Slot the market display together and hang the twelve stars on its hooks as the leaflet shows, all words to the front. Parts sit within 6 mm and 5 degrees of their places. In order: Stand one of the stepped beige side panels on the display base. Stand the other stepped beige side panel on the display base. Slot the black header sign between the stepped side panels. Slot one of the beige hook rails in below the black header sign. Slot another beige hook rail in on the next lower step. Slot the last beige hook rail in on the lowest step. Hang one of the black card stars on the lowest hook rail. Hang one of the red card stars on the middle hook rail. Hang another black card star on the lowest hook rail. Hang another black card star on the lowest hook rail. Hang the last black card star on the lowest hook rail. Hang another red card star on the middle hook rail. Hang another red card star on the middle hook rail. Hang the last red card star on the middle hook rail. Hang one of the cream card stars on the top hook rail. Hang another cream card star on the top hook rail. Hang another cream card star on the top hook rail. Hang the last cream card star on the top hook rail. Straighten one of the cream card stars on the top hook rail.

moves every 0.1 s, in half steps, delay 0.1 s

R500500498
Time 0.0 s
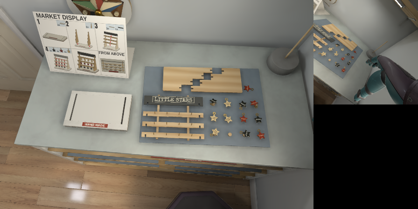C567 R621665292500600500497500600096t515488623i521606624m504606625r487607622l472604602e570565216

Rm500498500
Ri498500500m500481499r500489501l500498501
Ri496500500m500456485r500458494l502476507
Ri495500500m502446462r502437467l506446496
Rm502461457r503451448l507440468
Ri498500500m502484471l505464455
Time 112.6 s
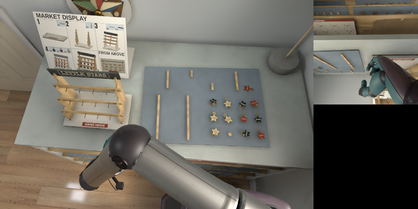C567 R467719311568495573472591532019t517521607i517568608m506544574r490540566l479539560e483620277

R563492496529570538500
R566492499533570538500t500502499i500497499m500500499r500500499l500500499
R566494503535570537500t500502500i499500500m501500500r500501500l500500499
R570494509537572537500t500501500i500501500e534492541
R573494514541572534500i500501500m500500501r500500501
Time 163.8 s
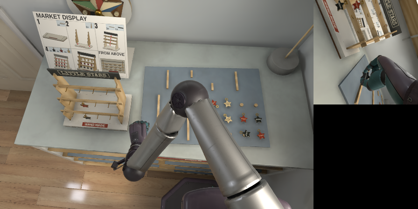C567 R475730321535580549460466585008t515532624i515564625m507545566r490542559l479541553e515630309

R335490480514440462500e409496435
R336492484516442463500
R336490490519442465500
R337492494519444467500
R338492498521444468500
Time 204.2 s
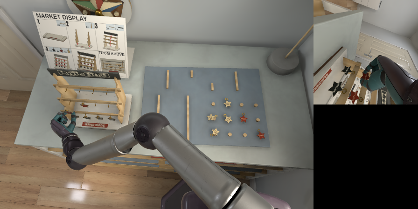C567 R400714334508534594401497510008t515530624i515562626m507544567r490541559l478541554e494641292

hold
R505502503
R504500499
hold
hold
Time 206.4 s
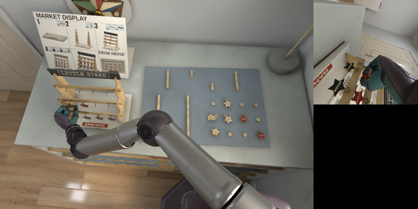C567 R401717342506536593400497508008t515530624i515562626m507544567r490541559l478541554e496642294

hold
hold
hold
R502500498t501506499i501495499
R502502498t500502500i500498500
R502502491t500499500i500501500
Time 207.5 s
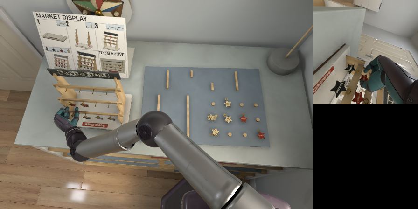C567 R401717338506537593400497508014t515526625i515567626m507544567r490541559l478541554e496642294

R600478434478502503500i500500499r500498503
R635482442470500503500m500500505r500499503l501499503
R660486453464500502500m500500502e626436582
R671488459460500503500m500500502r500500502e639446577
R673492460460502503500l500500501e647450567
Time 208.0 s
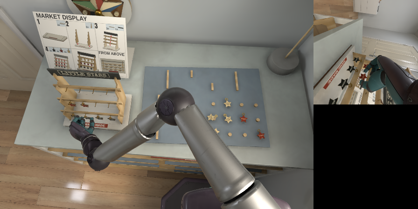C567 R423714326505553584400496508014t515526625i515567625m507543573r490539564l479539559e509630305

R673492460460502503500r500501501e654450555
R674494462460502503500r500501501e662452543
R677494466458502504500e673452530
R678496471458502504500e680454514
R678496478458502504500e690452497
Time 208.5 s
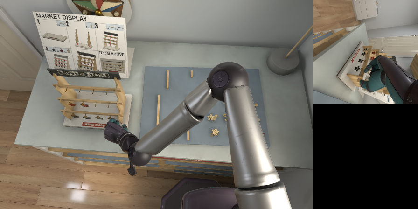C567 R458714318503575566401496510014t515526625i515567625m507543574r490540566l479539560e541620317

R678500482458500504500e696452478
R678500488458500504500e699448456
R679502494458500504500e696444434
R679504502460500503500
R680506508460500503500
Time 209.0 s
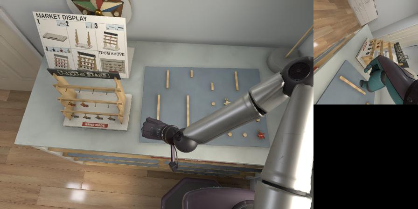C567 R493715315501591542401496511014t515526625i515567625m507543574r490540566l479539560e581610313

R680508514460500505500
R679510520458502504500
R679512527458502504500
R677512531460500503500
R677514537460500503500e537474448
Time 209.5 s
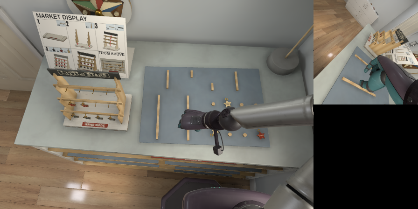C567 R529717318499599515401497512014t515526625i515567625m507543574r490540566l479539560e609599293

R675514540460500505500e522486470
R674514542460500505500e510502491
R672514545460500503500
R672518543462500503500
R670526543462500503500
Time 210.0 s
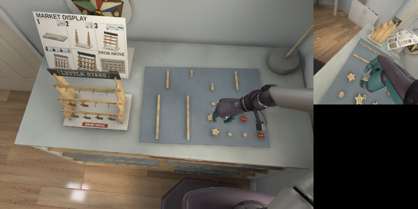C567 R564720326495599488401497513014t515526625i515567625m507543574r490540566l479539560e615597286

R661536539464500502500
R626554529471500500500
R582566518480500501500
R541564507
R515550503
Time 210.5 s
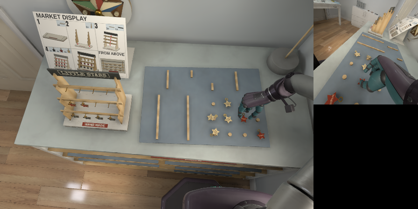C567 R591729332493594467401498514014t515526625i515567625m507543574r490540566l479539560e617613292

R504532499
R500518498
hold
hold
hold
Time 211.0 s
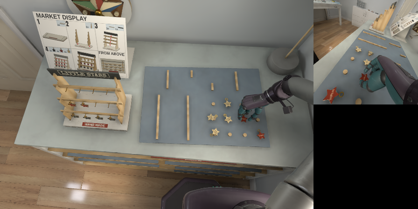C567 R592735332494594466401498514014t515526625i515567625m507543574r490540566l479539560e617621294

hold
hold
hold
R498500498
R496500499
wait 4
R498510498t500498499i500502500
R497520497
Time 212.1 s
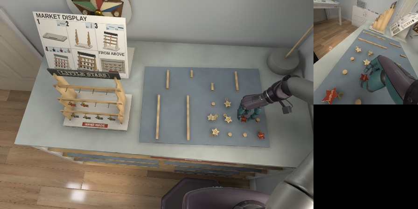C567 R591735332494594466401498514014t515526625i515567625m507543574r490540566l479539560e616621294

R497522497502500498500t500499500
R498516498
hold
R498504498500500500500
R500500498
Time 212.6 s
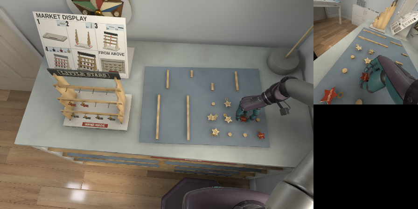C567 R591739332495594467401499514017t515525624i515569625m507543574r490540566l479539560e616623294

hold
hold
Rt500506500i499496500
hold
Rt500505500i500495500
Rt500505500i500495500
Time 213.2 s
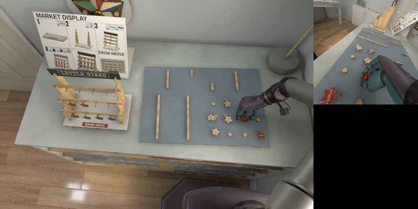C567 R591739332494594467401499514011t515529625i515567625m507543574r490540566l479539560e616623294

Rt500505500i501495500
Rt500502499i500497499
Rt501505498i501494498m500500498r500500498l500500498
Rm500500497r500500497
Rt501507499i501494499m500500497r500500497l501500497
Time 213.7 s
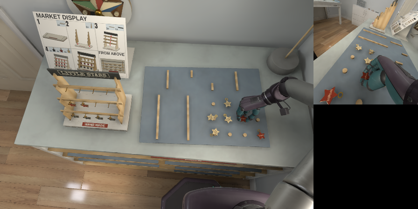C567 R591739332494594467401499514007t515531624i515563625m507543573r490540565l478539558e616623294

R500494498m500500497r500500497
R500488498m500500497r500500497l501501498
R498472498
R491458498502500500500t500507498m500500497r500501498l500501498
R468444495508500498500
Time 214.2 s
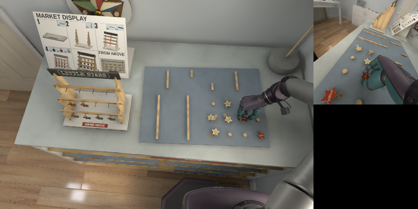C567 R591737332494594467401499514007t515532625i515564626m507543568r490540560l479540555e616622294

R437438494516500498500
R395444489528500498500
R362456489538500497500
R340470483544500496500
R332476483546500496500
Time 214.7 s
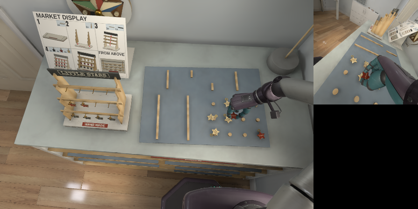C567 R574727332496598482401498513007t515532625i515564626m507544566r491541559l479541554e616607290

R330480484546500496500
R330480484546500496500
R330480484546500496500
R330482484546500496500
R330482484548500495500
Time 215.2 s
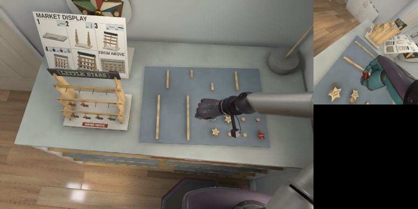C567 R540723330500599514401498513007t515532625i515564626m507544566r491541559l479541554e613602291

R330484486549500497500e440554569
R330484486549500497500e422562579
R332484485549500497500e396570585
R332484483546500496500e372568587
R330486484546500496500e344572581
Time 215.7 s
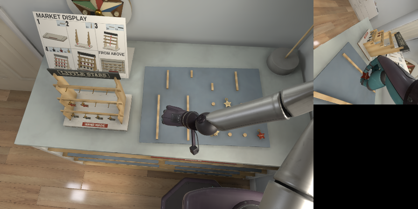C567 R505719329502589546401497512007t515532625i515564626m507544566r491541559l479541554e599612305

R330488484546500496500e329572570
R330488486548500495500e311570554
R330488486548500495500t502506498r499501499e307564536
R330488486548500495500e300562515
R330488486548500495500e302556496
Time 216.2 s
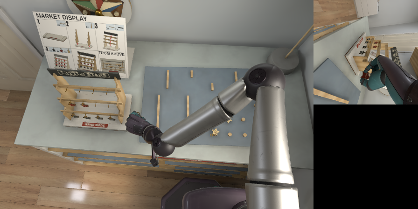C567 R470716327505570571401497510007t516532624i515564626m507544566r490541559l479541554e565625318

R333490487548500495500
R332490491548498495500e314550459
R338494500547498498500t500506499i501493498e334550448
R370500522538498497500e374544451
R411508541528500498500e422534465
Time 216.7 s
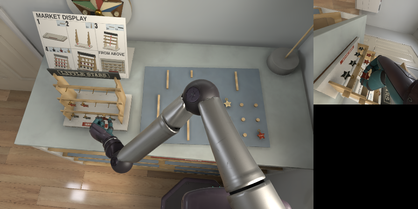C567 R436714326507543590400497509007t516531624i515563626m507544566r490542559l479541554e526636314

R453512548516500498500
R481512543
R497508530
R502504518
hold
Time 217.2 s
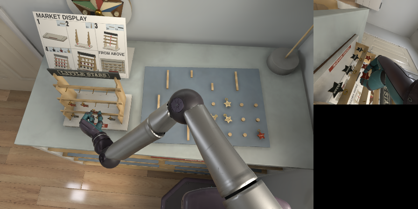C567 R428715334507534594400497509007t516531625i515563625m507544566r490542559l479541554e517640309

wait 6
R503498497
hold
hold
hold
R505498505503500497500
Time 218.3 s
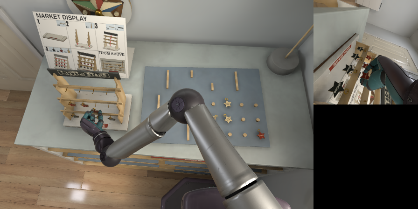C567 R428716335507534594400497509007t516531625i515563625m507544566r490542559l479541554e517640309

R507500513505498495500
R507502521t499506498
R505504521
R504504519
R504504516
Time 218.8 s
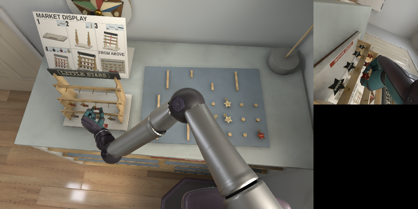C567 R429716338507532594400499508007t515531624i515563625m507544566r490542559l479541554e517640309

R503504512
R504502507
R503502503
hold
hold
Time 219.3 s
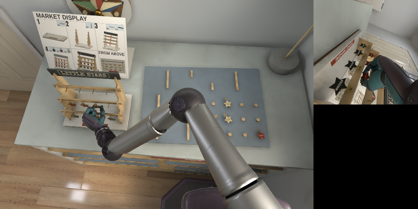C567 R429717341507532594400499508007t515531624i515563625m507544566r490542559l479541554e518640310

hold
Rt501505499i500496499
R501500496t500502500i500499500
R502500491t500499500i500501500
R501500485t500497500i500503500
R499496469t500496500i500503500e493506495
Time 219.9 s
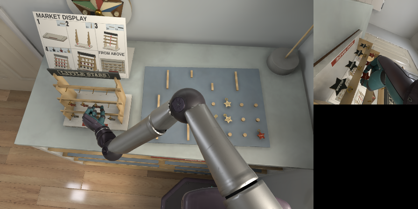C567 R429718340507532594400499508009t515530625i515564626m507544566r490542559l479541554e518640309

R501492452e493504495
R517484432494500499500m500500502r500500502l500500502e505494503
R544480422487500499500m500500505r500500503
R585478423477498499500r500500504
R622482431469496499500m499500505l500500502e595454540
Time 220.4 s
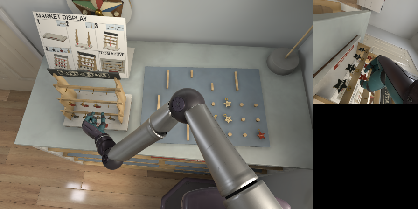C567 R431716331507535593400500507014t514527625i515567626m507543568r490541561l478541555e518640310

R648486439463494498500m499500502r500500502e625452545
R657490443460494497500m500500502r500500502l500500502
R660490445460494497500m500500502e648446528
R660492447458496497500l500499501e655446516
R663494448458496497500r500499501e667442505
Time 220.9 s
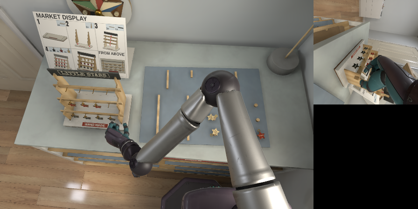C567 R458714318504556583400502503014t514526625i515567626m506543573r490541564l478541558e541629318

R665494450458496497500e674436489
R666496454458494497500r500499501l501499501e680430469
R665496458456494498500e685422447
R667498466456494496500e686414425
R668500472456494496500e679410402
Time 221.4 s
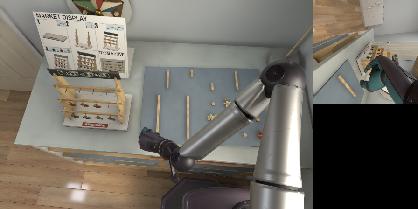C567 R490714308502577564400504498014t514526625i515567626m506543574r490540566l478539559e577617315

R669502478456494498500e665410380
R669504484456494498500e644412368
R670506492456494498500
R670508498456494496500
R671508504456494496500
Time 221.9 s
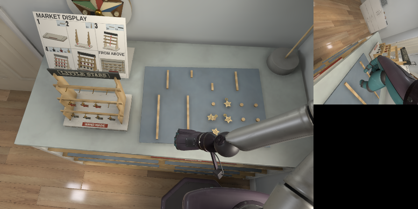C567 R524715304501592538400504492014t514526625i515567626m506543574r490540566l479539560e610600293

R671510510456494496500
R672512518456494498500e524470445
R671512522456494498500e512486473
R670514527456494498500
R669514529456494498500
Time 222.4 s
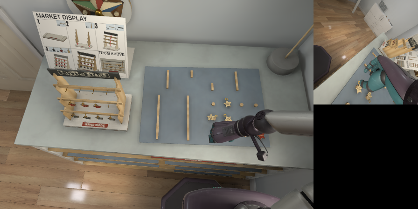C567 R558718305502600510401503486014t514526625i515567626m506543574r490540566l479539560e619591276

R669516529458494495500
R669518531458494495500
R665526530458494495500
R654538528460494497500
R621554519469496497500
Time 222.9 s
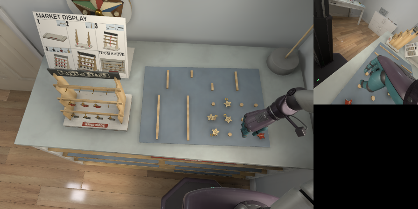C567 R592721310503598481402500482014t514526625i515567626m506543574r490540566l479539560e621599280

R581566512479496497500
R542562505
R517550502
R504530501
R502518498
